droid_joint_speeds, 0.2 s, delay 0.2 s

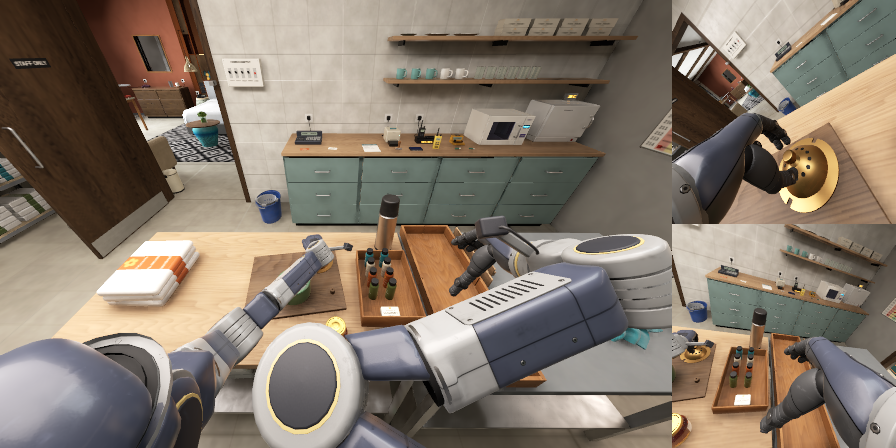R joints -67 93 69 119 -55 -88 -39, 483 -87 1281, 18 37 -91, 98 -6 17, 96, tips 15 -12 123, 21 106 124, 4 106 125, -13 107 122, -28 104 102. L joints 26 45 -50 53 -14 -53 64, 698 329 966, 24 17 -96, -79 -54 -29, 36, tips 15 -21 124, 24 -73 125, 6 -73 125, -10 -41 66, -22 -39 60. Torso joints 737. Base. Camera 116 32 1612, 74 28 -61, 35 -94 0

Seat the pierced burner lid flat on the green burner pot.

[0.00, 0.00, 0.00, 0.00, 0.00, 0.00, 0.00, 0.00, 0.000, 0.000, 0.000, 0.000, 0.000, 0.000, 0.000, 0.000, 0.000, 0.000, 0.000, 0.000, 0.000, 0.000, 0.000, 0.00, 0.00, 0.00, 0.00, 0.00, 0.00, 0.00, 0.62, 0.000, 0.000, 0.000, 0.000, 0.000, 0.000, 0.000, 0.000, 0.000, 0.000, 0.000, 0.000, 0.000, 0.000, 0.000, 0.000, 0.000, 0.000, 0.00]
